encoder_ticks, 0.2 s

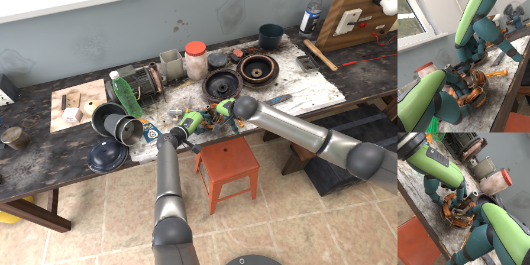R joints 47 6 -54 67 14 -65 26, 662 -8 73, 6 -18 -98, 94 35 0, 72, tips 15 -12 123, 16 106 123, 6 44 74, -10 40 66, -22 39 59. L joints 36 7 -16 43 91 -43 -77, 700 68 34, 28 -51 -81, -65 53 -55, 21, tips 15 -30 124, 25 -64 125, 6 -68 125, -10 -42 56, -22 -42 51. Camera 161 197 779, 56 -10 -82, -25 -97 -5
2581,2115,1431,2808,2206,1310,2339,72,15,-12,123,16,106,123,6,44,74,-10,40,66,-22,39,59,2463,2126,1864,2537,3084,1561,1173,21,15,-30,124,25,-64,125,6,-68,125,-10,-42,56,-22,-42,51

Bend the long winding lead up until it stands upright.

2581,2114,1431,2820,2203,1296,2344,71,15,-12,123,15,104,124,6,43,75,-10,40,66,-21,39,60,2463,2125,1866,2535,3086,1561,1171,6,20,-65,108,21,-45,118,5,-50,118,-10,-42,56,-22,-42,51
